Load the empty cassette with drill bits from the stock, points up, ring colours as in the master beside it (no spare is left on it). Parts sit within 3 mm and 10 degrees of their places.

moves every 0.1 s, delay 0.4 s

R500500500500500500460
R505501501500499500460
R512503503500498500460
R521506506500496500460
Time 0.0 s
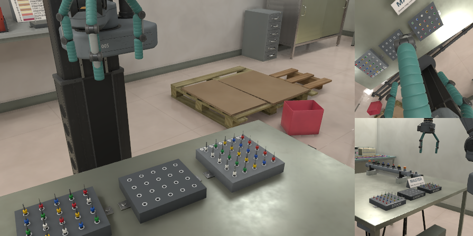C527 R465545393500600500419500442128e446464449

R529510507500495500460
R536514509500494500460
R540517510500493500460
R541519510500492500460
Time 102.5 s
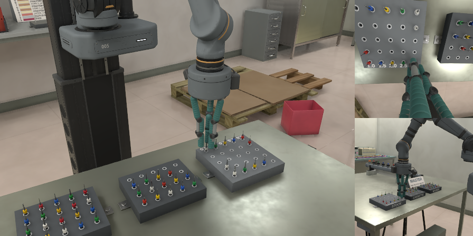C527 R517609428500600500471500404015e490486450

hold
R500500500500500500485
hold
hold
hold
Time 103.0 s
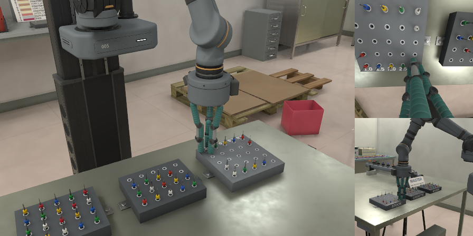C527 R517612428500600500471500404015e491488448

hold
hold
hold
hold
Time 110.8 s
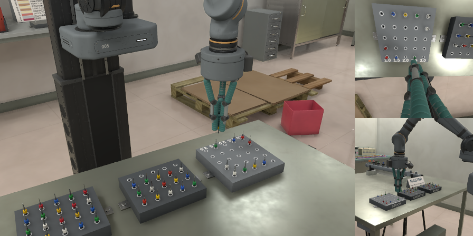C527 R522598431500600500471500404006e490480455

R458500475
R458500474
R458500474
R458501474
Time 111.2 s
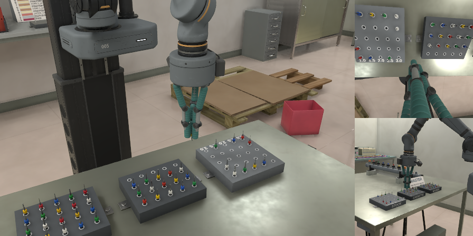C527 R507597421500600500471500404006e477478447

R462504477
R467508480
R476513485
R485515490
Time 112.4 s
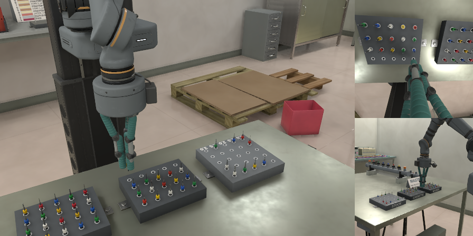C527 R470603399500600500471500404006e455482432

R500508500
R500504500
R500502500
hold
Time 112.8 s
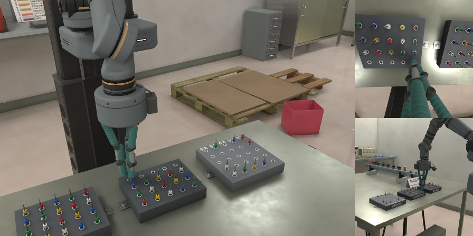C527 R470609399500600500471500404006e456487430

hold
hold
R500500500500500500510
R500500500500500500509
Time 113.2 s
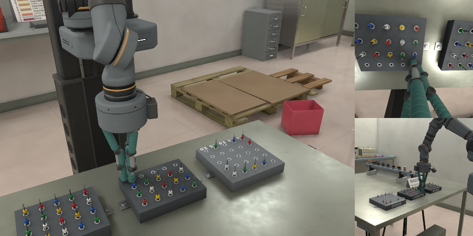C527 R470612399500600500471500404006e457488429

hold
hold
R500496500
R500490500
R500483500
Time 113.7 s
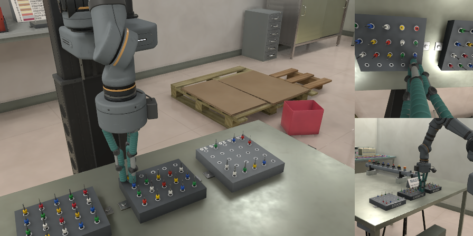C527 R470612399500600500471500404014e457488429

R500477501
R506477504
R517482508
R530488514
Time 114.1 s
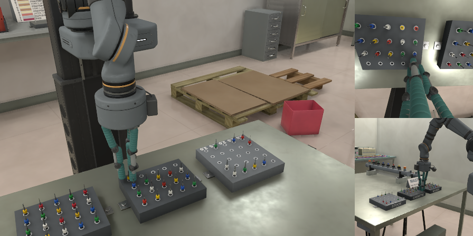C527 R470610399500600500471500404015e456487429

R540493519e523497514
R545496522
R546498522
R547499523
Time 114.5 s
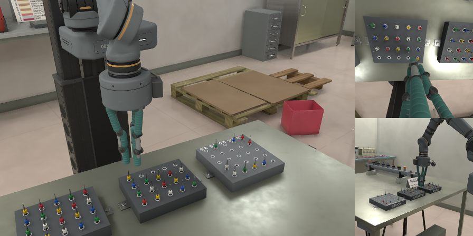C527 R474600401500600500471500404015e457481434

R547500523
R547500523
R547500523
R547500523
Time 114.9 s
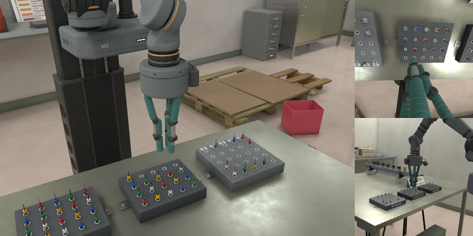C527 R491598409500600500471500404015e469480441

R547500522
R547500522
R546500523
R544501521
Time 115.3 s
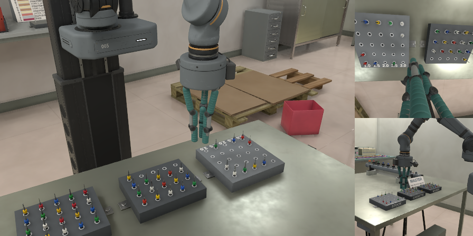C527 R514598421500600500471500404015e483481447

R539504519
R529508514
R519511509
R510515504
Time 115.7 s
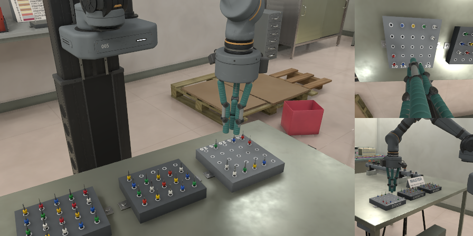C527 R535598431500600500471500404015e496485454

R504520501
R500521500
R500518500
R500512500
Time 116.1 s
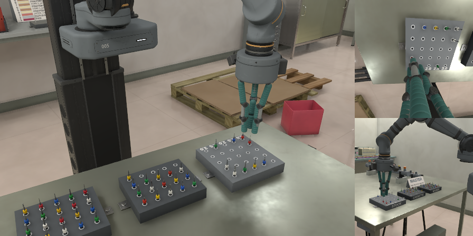C527 R546602436500600500471500404015e506490459

R500507500
hold
R500501500
hold
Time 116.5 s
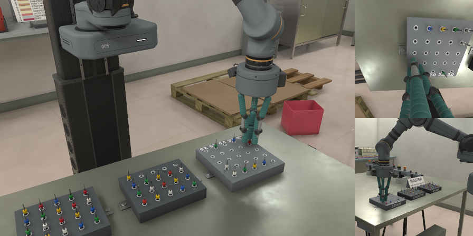C527 R546610436500600500471500404015e508496458

hold
hold
R500500499500500500485
hold
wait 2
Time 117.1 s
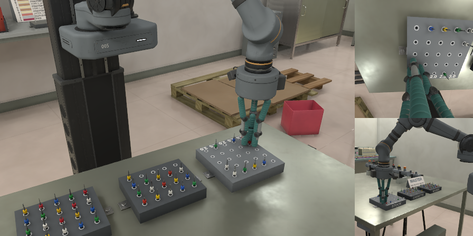C527 R546612436500600500471500404015e509497458

hold
hold
hold
hold
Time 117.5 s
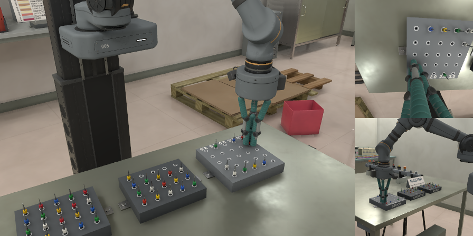C527 R546612436500600500471500404007e509497457

R500496500
R500490500
R499483501
R499476501
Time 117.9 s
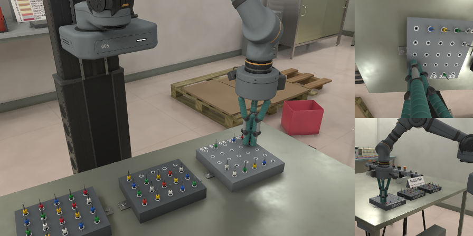C527 R546612436500600500471500404006e509497457

R494474497
R485478492
R472485486
R461491481
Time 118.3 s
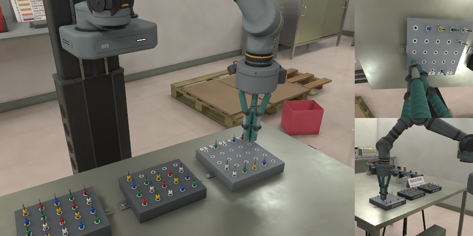C527 R546606436500600500471500404006e508494458

R454495478
R451498477
R451500477
R451501477
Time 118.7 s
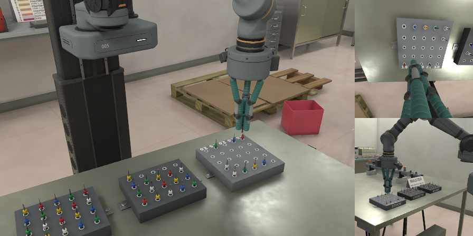C527 R538598432501600500471500404006e501487457

R451500476
R450500476
R451500476
R451500477
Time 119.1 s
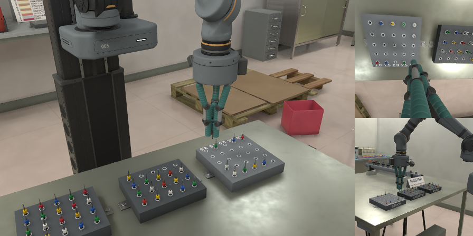C527 R519597423501600500471500404006e487481450

R454502478
R458505480
R466511484
R477515489
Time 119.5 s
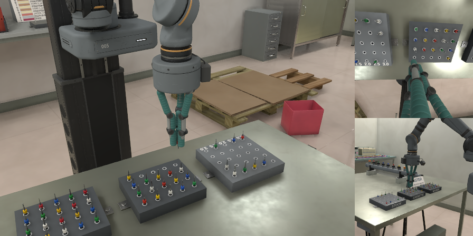C527 R495597412500600500471500404006e473479443

R487513493
R495506497
hold
hold
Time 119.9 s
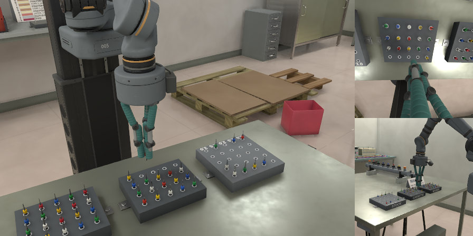C527 R479600404500600501471501404006e461480437

hold
hold
R500511501
R500520501
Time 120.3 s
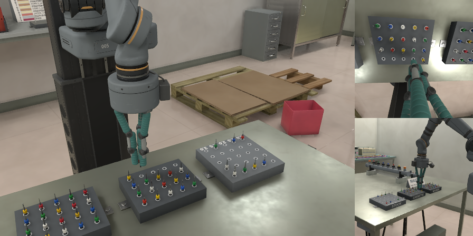C527 R476603402500600500471500404006e460482434

R500520500
R500514499
R500508499
R500506500
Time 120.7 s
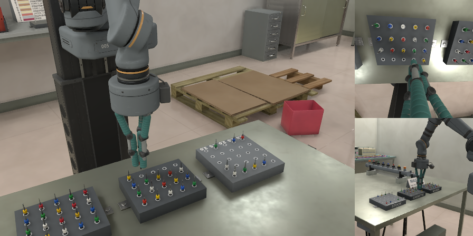C527 R476604403500600500471500404006e460483434

hold
hold
hold
R500500500500500500510
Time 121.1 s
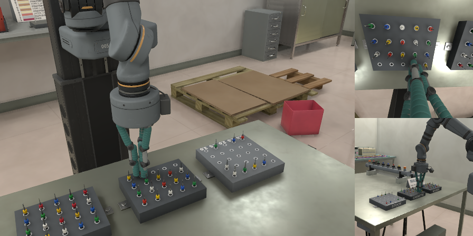C527 R476611402500600500471500404006e462487431

R500500500500500500509
hold
hold
R500496500
R500490500
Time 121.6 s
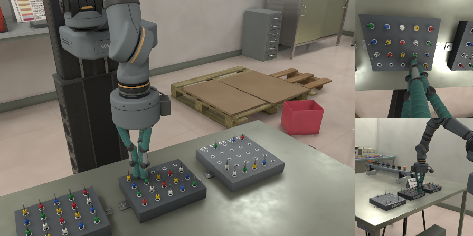C527 R476612402500600500471500404007e462488431

R500483501
R500477500
R506477503
R515482510
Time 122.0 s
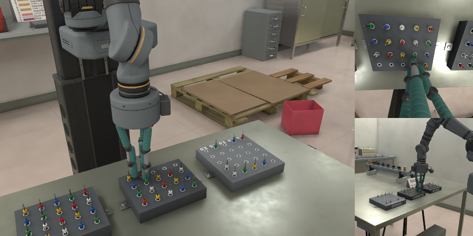C527 R476611402500600500471500404015e462487431

R527488517
R536493522
R541496524
R542498526e526501516
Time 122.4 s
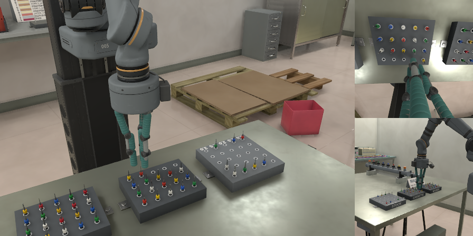C527 R477603402500600500471500404015e460481435

R542499526
R541500526
R543500526
R543500526
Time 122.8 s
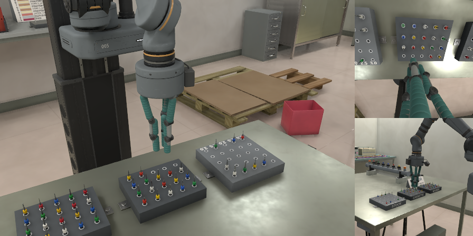C527 R491598411500600500471500404015e469478442

R543500526
R542500526
R539501524
R535504521
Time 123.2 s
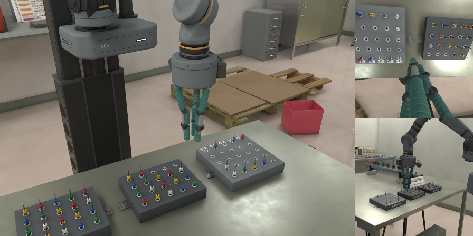C527 R510598423500600500471500404015e481479449

R527507516
R517511510
R508515505
R503520501
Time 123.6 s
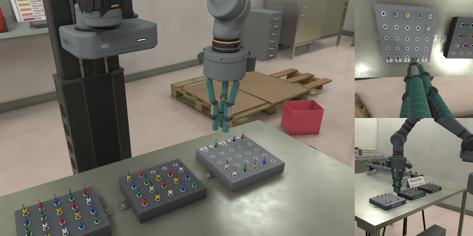C527 R528598434500600500471500404015e494482457

R501521500
R500518500
R500512500
R499507500
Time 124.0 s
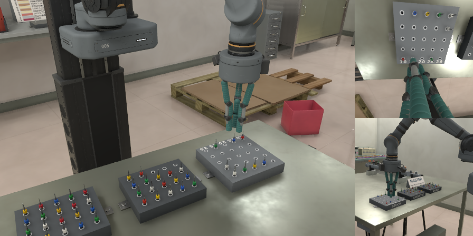C527 R536603439500600500471500404015e501486459

R500503499
hold
hold
hold
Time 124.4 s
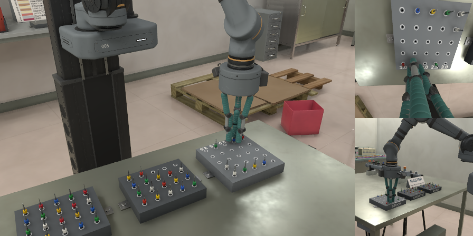C527 R536610439500600500471500404015e504491458

R500500500500500500485
hold
hold
hold
hold
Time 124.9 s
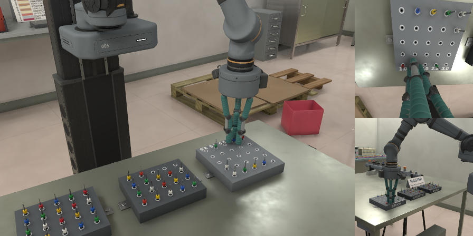C527 R536611439500600500471500404015e504492458

hold
hold
hold
R500497500
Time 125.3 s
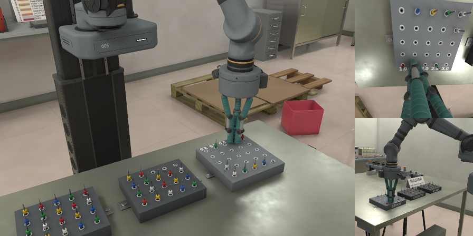C527 R536612439500600500471500404006e504492457

R500491500
R500483501
R500475501
R495474497
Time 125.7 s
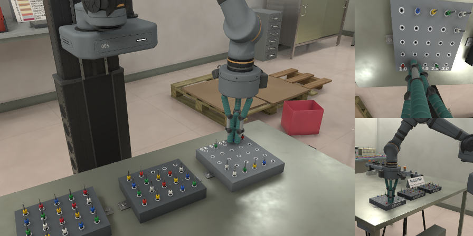C527 R536612439500600500471500404006e504492457

R486478491
R475484484
R464491478
R458496474
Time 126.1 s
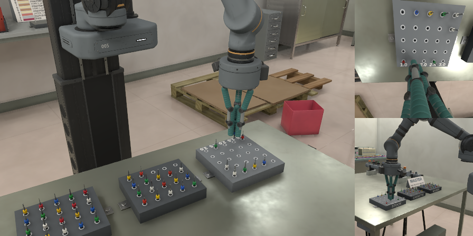C527 R536605439501600500471500404006e501487459

R456499473
R456500472
R456500472
R456500473
